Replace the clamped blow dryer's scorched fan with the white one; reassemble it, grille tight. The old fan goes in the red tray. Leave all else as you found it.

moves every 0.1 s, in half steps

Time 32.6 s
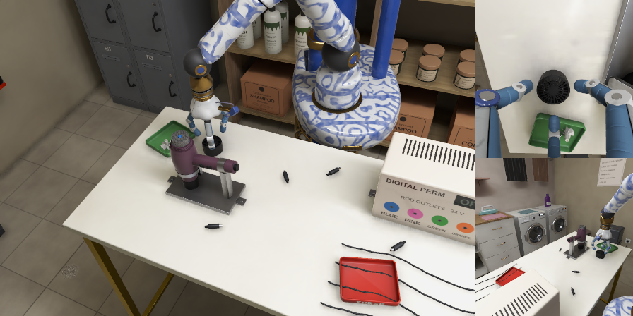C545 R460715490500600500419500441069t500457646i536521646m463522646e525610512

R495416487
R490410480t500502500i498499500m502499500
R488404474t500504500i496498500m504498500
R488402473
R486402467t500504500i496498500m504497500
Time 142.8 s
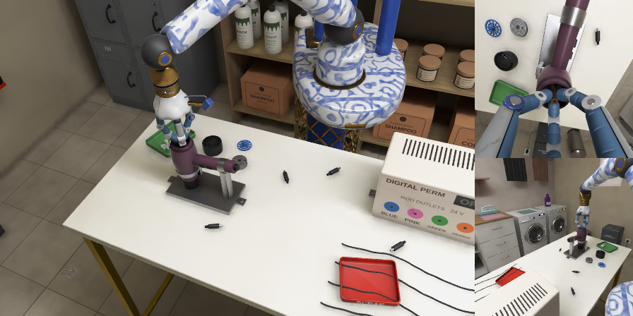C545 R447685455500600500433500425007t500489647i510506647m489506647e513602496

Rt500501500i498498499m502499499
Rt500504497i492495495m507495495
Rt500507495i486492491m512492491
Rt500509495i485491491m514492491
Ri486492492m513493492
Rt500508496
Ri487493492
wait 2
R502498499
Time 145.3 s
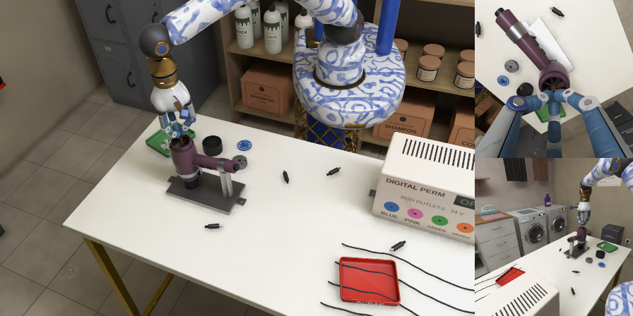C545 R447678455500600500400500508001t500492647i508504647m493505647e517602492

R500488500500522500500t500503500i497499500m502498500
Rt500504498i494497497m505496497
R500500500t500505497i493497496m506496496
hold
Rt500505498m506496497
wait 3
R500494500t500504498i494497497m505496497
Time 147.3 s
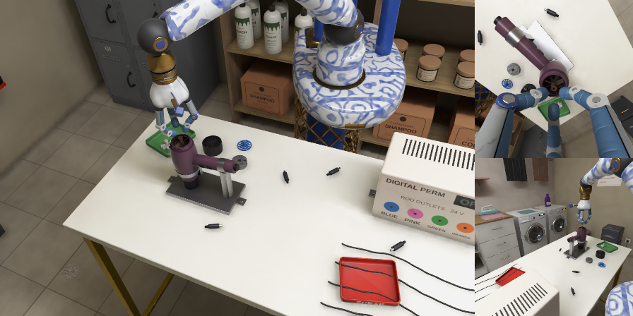C545 R447676455500600500401500514020t500482646i515509646m484509646e517602492

R500522500
R500520500
R500520500
R500518500
R500518500
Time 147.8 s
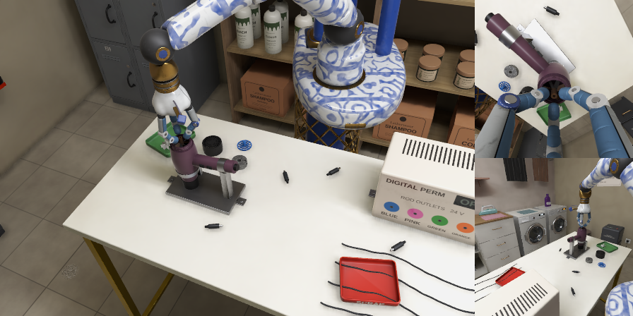C545 R447682454500600500401500514018t500483647i515509646m485508646e517603491

R500514500
R500510500
hold
hold
hold
Rt500505500i496498500m504498500
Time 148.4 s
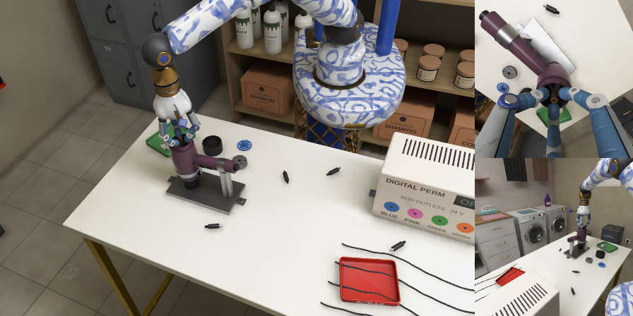C545 R447684454500600500401500514018t500483647i515509646m485508646e516603491

R500500500
Rt500505500i496497500m504498500
Rt500505500i496497500m504498500
Rt500505500i496497500m504498500
Rt500500499i498499500m502499500
Rt500506496i492496495m508496495
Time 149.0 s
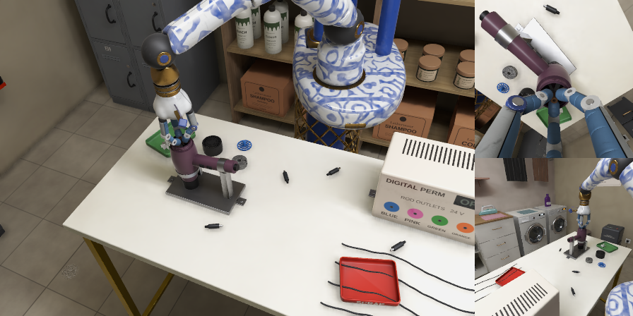C545 R447684454500600500401500514007t500489648i510506648m489506647e516603491

Rt500512493i485492490m515491490
Rt500517491i480489486m520488486
Rm519489487
R501500502
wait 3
R499496503
R499494503500498500500
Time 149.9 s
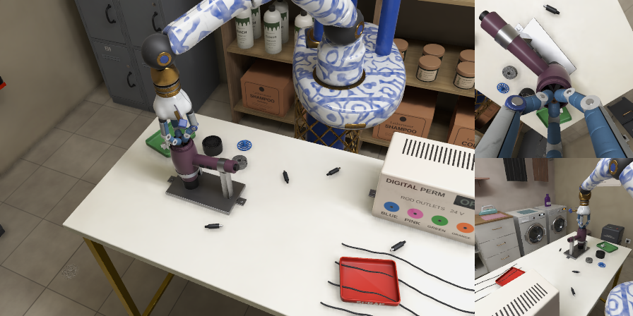C545 R447684454500600500401500514004t500491646i509504646m491506646e516603491

R501492502500484500500
R501490502500470500500
R501488502500464500500
R499486503500462500500
R499486503498462501500
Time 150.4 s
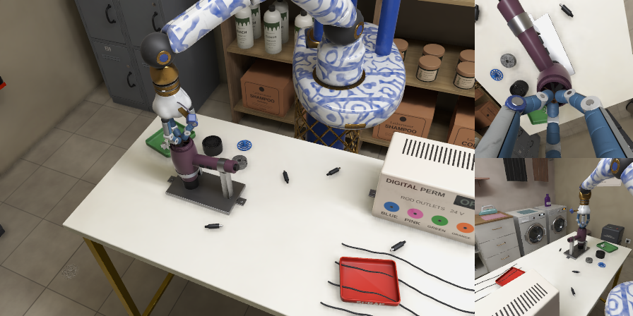C545 R447683455500600500401500485004t500491646i507506646m489504647e516603492

R500486500498462501500t500514492m521490486
R502488499500462500500
R501486497500462500500i485487488m523491484
R500486500500462500500
R500488500500466500500i485486488m523493485
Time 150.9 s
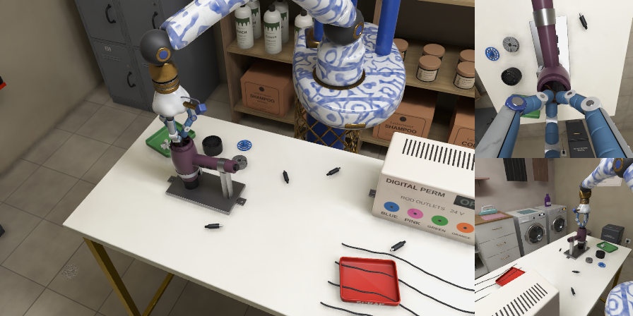C545 R447681454500600500412500452004t500491646i507507646m489502646e515602494

R501490502500478500500
Rt499512493i488486489m520497489
Rt499509495i491487492m517499492
Rt499509495
R502500499t499509495i489490492m514497492
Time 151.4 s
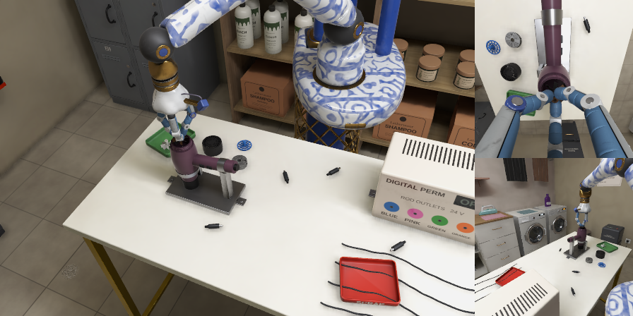C545 R447680455500600500415500447005t500491646i512501646m494508645e515602495

R500494500t499508496i487496493m510493494
R500488500t499507497i486499494m507491495
R500482500t500506497i486500494m506491495
R500482500m507491495
R500488500m508492494
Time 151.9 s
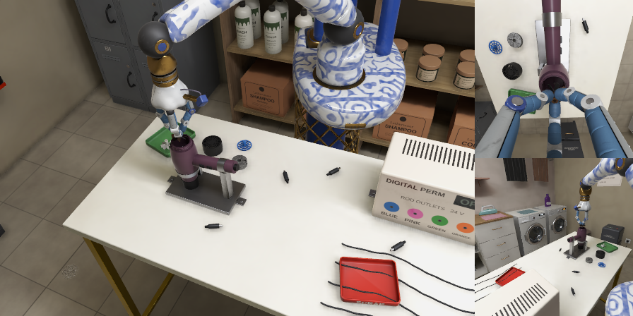C545 R447677455500600500415500447005t500491646i510504646m491507646e515601495

hold
hold
hold
R510500492t500506497i490498495
R522500483500498500500t500505497m509494494
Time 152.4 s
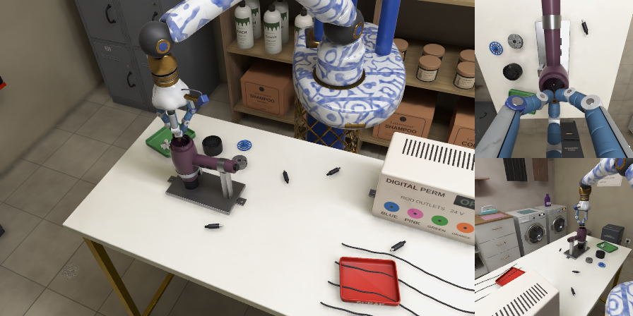C545 R448677454500600500415500447005t500491646i509505646m490506646e515601495

R540500470500496500500m509494495
R556502456500496500500t500505498i491498496m508494495
R573502443500494500500
R583504435500492500500t500504498m509495495
R586502434500492500500i493499497m508496496
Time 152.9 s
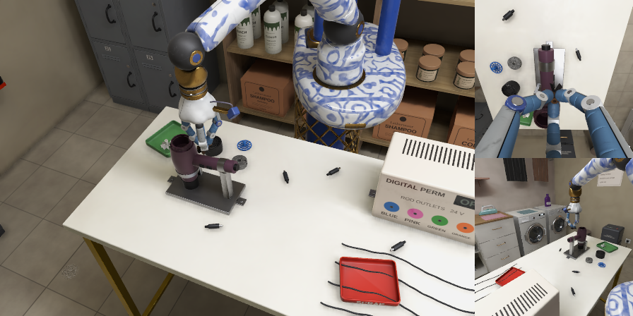C545 R466678440500600500419500442005t500491646i509506646m489505646e524597492

R588504433500494500500
R589502431500494500500t500504498
R588504431500492500500
R586504432499492498500
R588504431499492498500
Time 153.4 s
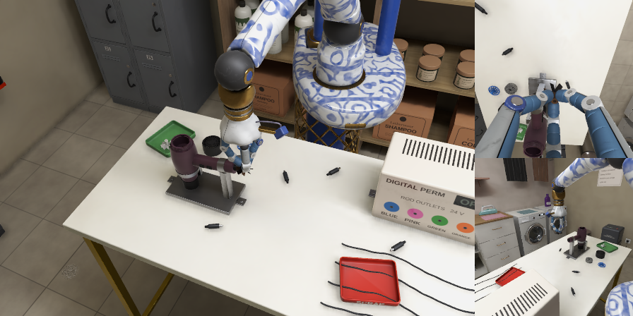C545 R490679422500600500423500437005t500491646i509506646m489506646e534596487

R588502431500492500500
R588504431500492500500
R588504431499492498500
R588504431499492498500
R588504433498492501500
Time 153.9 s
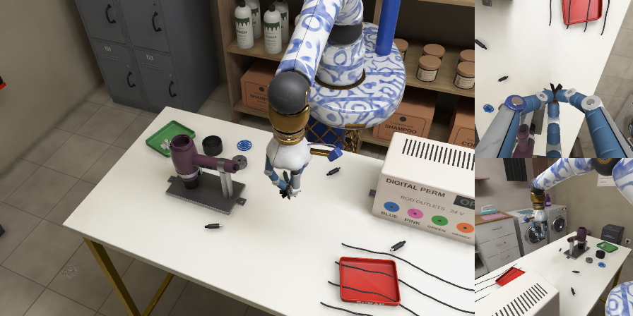C545 R514680404500600500428500431005t500491646i509506646m489506646e542601478

R588504433498492501500t500503499i493497497m509497496
R586510432500492500500
R584518433499492498500
R576540440497490499500t500504498i492497495m510496495
R567562450498488501500t499505498i491496495
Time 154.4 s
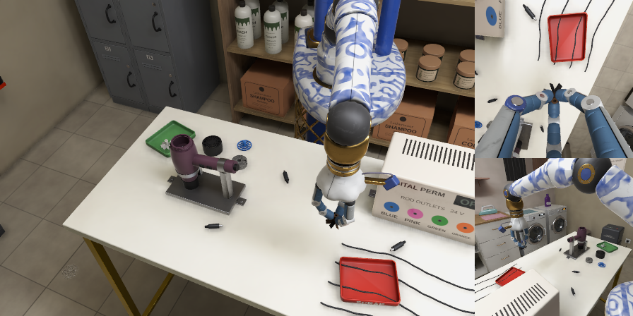C545 R536686387500600500434500425005t500491646i509506646m490506646e550611467

R555582458500486500500t499506497i490496494m511495494
R544594464499486498500
R538598469497486499500
R535596474498486501500
R530588478498488501500
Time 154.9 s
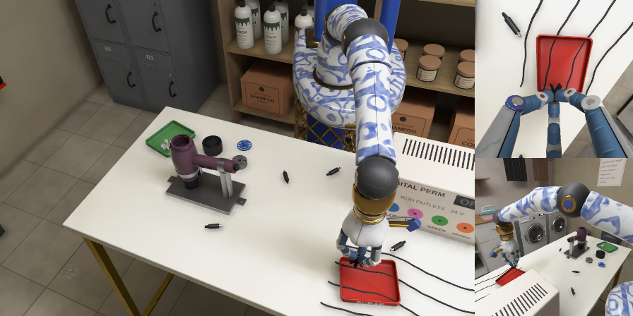C545 R548711378500600501444500417005t500491646i509505646m490506646e555628457

R520574484497492499500
R510556492
R504542499
R502530499500500500500
R500520500
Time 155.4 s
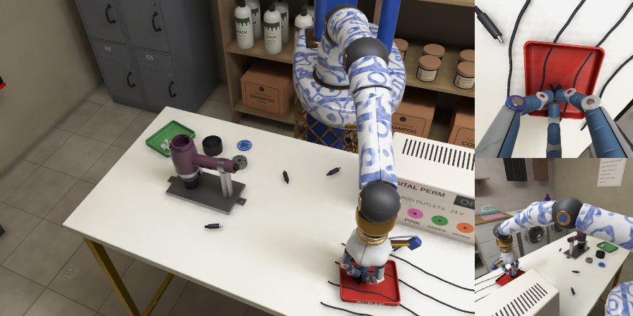C545 R550724376500600500446500416005t500491646i509505646m490506646e556637454

R500510500t499502499i493498497m508496496
hold
Rt499503499
Rm509496495
Rt500502499i495499498m507497497
Rt500501499i498500499m502499499
Rt500499500i501500500m499500500
R500500500t500499500i501501500m499501500
Rt500498500i502501500m498501500
Rt500497500m498501500
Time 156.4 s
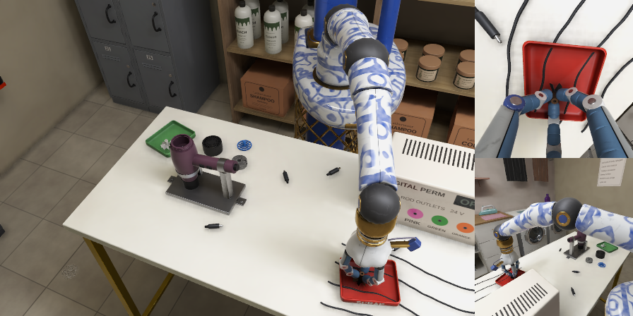C545 R550725376500600500446500416010t500489647i511506646m488507646e556637453

Rt500493500i505503500m495503500
Rt500491500i506504500m494504500
Rm495503500
Ri504502500
hold
hold
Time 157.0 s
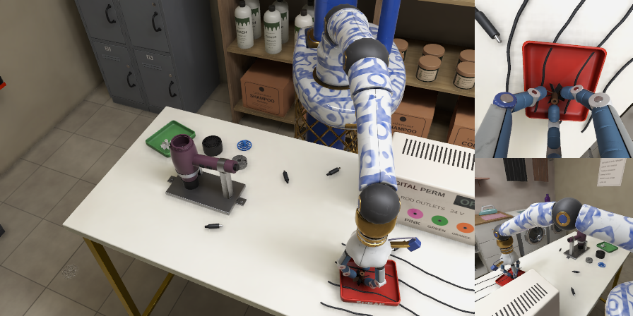C545 R550725376500600500446500416026t500479647i518510646m482511646e556637453

hold
R500498500
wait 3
R498486501
R498472501
R500450500
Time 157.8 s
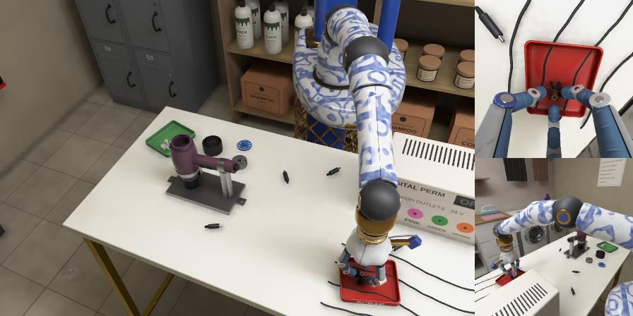C545 R550722376500600500446500416026t500479647i518510646m482511646e556636454

R499432503
R491422510
R478420521t500502500i498499500m502499500
R460430541t500504499i495497498m505497498
R441440560t500502500i499499500m501499500
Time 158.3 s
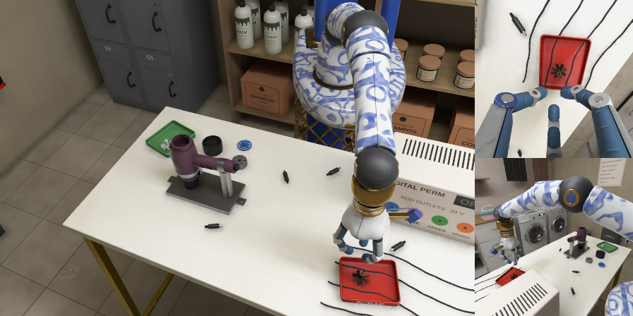C545 R545703381500600500446500416023t500481646i517509646m483510646e554622460

R430446571t500505498i494497497m506497497
R428452571t500499500i501501501m499501501
R428454571t500499501
R428456571
R427456574
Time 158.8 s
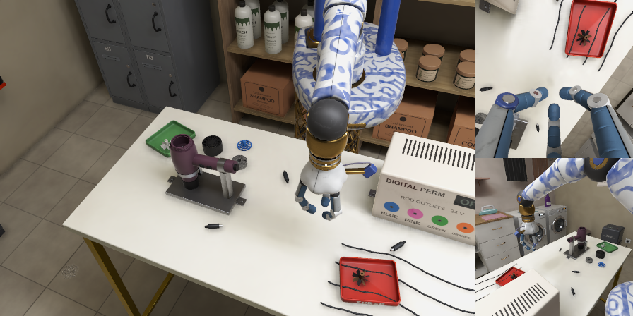C545 R528691398500600499446499416020t500482646i515509646m484509646e547603475

R427458574
R425460575
R425464575
R425468575502502499500
R423472575
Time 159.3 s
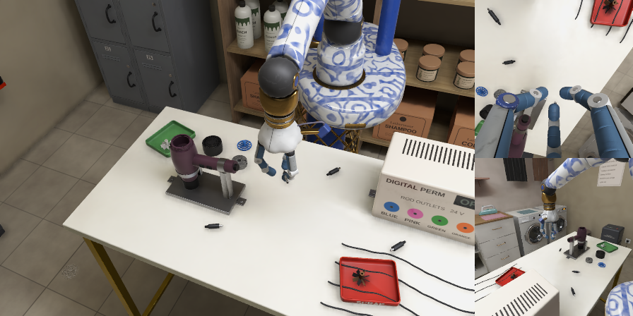C545 R506680420500600499445500416021t500481647i516509646m484510646e541593489

R424476577
R424480577
R422484578
R422490578
R423492580
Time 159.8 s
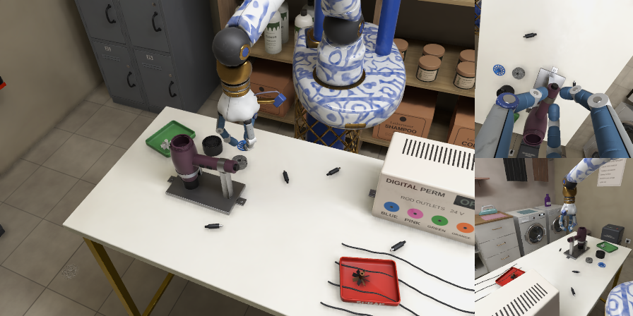C545 R485675440500600500445500416021t500481647i516509646m484510646e535589499

R423494580
R423494580501502502500
R422496578
R422496578
R421496581
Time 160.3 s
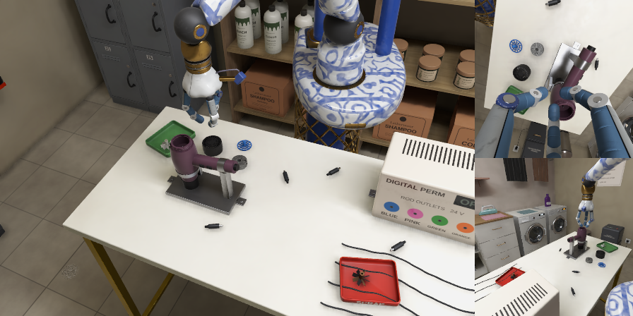C545 R464674462500600500445500417021t500481647i516509646m484510646e528589505

R421498581
R422504578
R423514575
R423526575500502500500
R428542570
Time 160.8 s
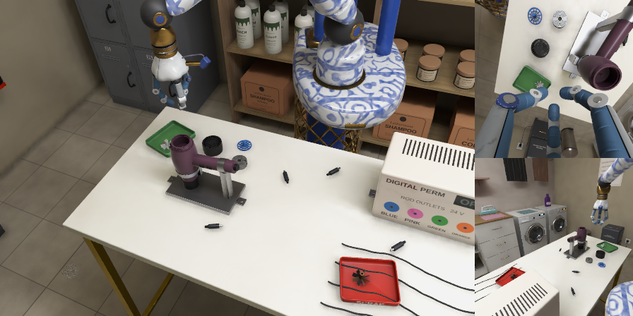C545 R442676482500600500444500417021t500481647i516509646m484510646e516594508

R432556564
R436566558
R443574553
R457580539
R475584524
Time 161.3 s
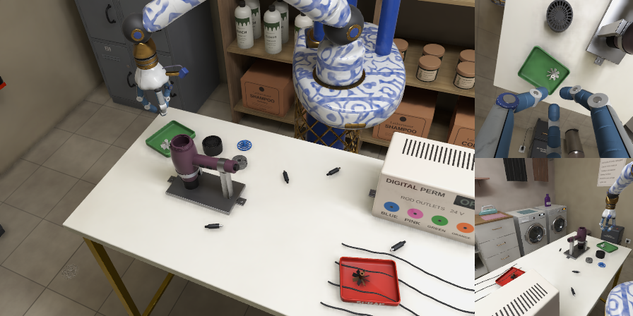C545 R426694497501600500444500417021t500481647i516509646m484510646e501606511

R489582510
R497574503
R500554500
R502534499
R503516501
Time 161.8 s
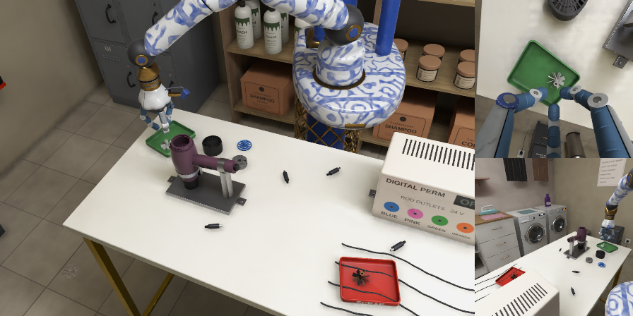C545 R424711498500600500444500417021t500481647i516509646m484510646e495613510

hold
hold
hold
hold
R499508498
R499518496
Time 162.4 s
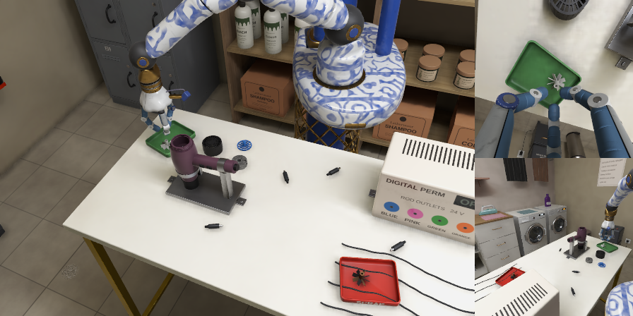C545 R424713498500600500444500417021t500481647i516509646m484510646e495613510

R498532494
R500540494
R498536494
R501530497
R500524500
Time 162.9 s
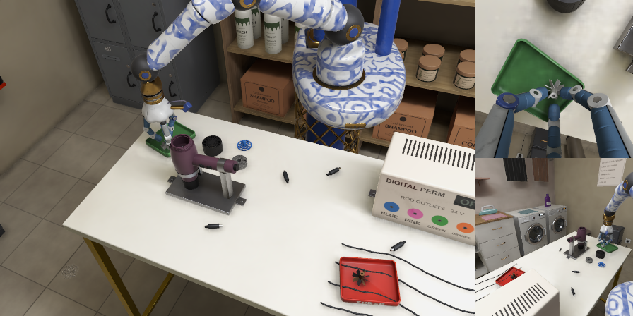C545 R424722497500600500444500417021t500481647i516509646m484510646e492618509

R500520500
R500510500
hold
hold
Rt500504500i498499500m502499500
Rt500506500i496498500m504497500
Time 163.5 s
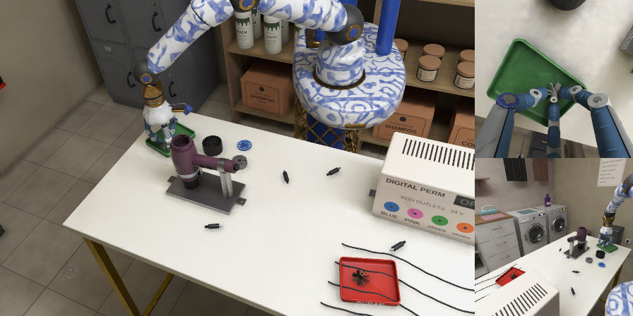C545 R424724497500600500444500417021t500481647i516509646m484510646e491619508

hold
Rt500506500i496498500m504497500
Rt500506500i496497500m504498500
Rt500506500i496497500m504498500
Rt500506500i496497500m505498500
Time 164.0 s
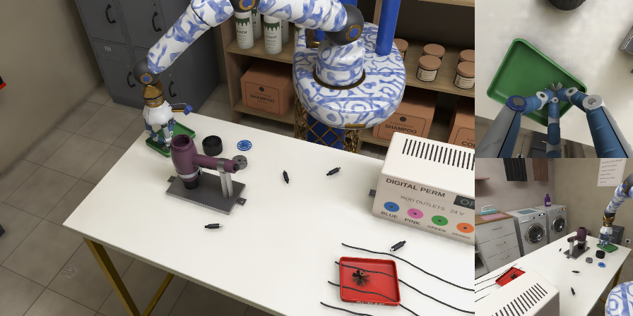C545 R424724497500600500444500417007t500491647i511506647m489507647e491619508

Rt500503498i497498498m503498498
Rt500506496i493496495m508495495
Rt500507495i491495494m509494494
hold
Rt500506497m508495495
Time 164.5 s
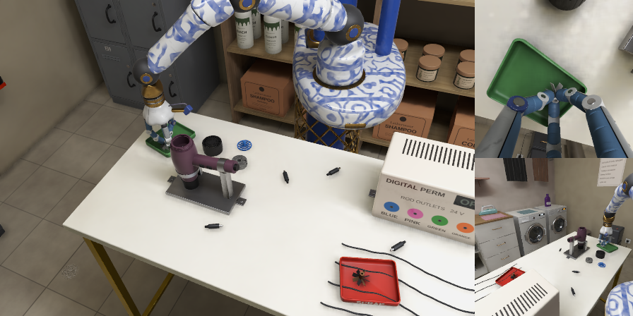C545 R424724497500600500444500417005t500492647i510506646m490506647e491619508

Ri492496496
hold
hold
R500488500
R500472500
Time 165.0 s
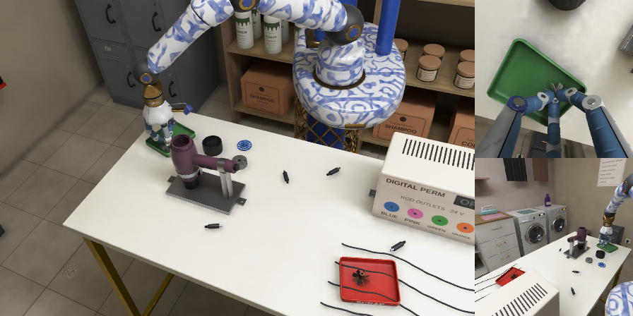C545 R424723497500600500444500417005t500492647i510506646m490506646e492619508

R502450499500498500500
R502432495500496500500
R507418485500486500500
R512410474500476500500
R517408466500468500500
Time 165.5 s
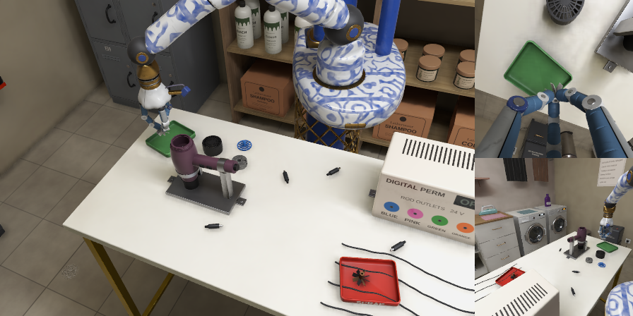C545 R425707495499600500450499413005t500492647i510506646m490506646e498609509

R518408463502464499500
R518408461501464497500
R519408459499462498500
R523420453500462500500
R529434445500464500500
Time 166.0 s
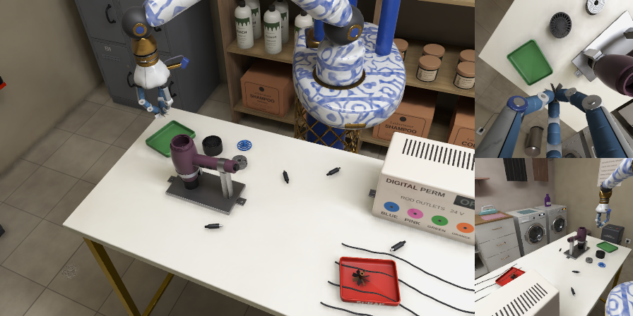C545 R431681483499600500485500401005t500492647i510506646m490506646e506601509

R536452429499464498500
R542470418499462498500
R546486410500464500500
R546496410500466500500
R539506426499472498500
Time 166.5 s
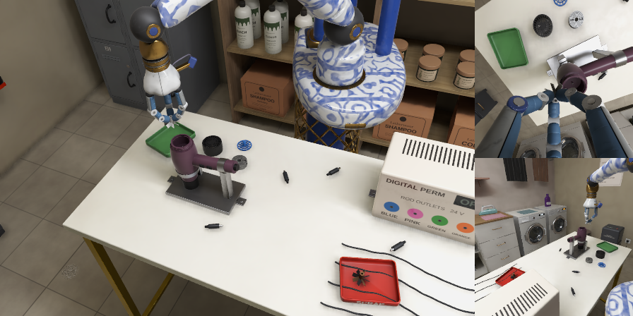C545 R441673464499600500515500401005t500492647i510506646m490506646e511599503

R527514447499480498500
R514520474
R505522492
R502516499
hold
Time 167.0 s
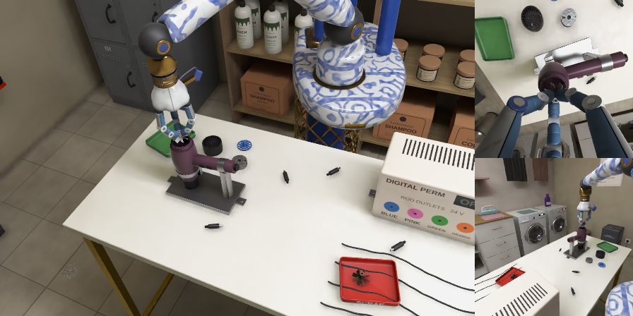C545 R447678455500600500527500404005t500492647i510506646m490506646e512601500

hold
R500500500500498500500
hold
hold
R499506503
